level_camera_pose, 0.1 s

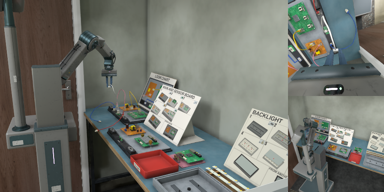R -259 381 1965, -2 100 2, -98 -1 -19, 16. Base. Camera 1431, 0 23 97, 100 0 0
R435595741498600502402499481016 B500500500

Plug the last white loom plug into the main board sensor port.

R441593738497600504402497517000
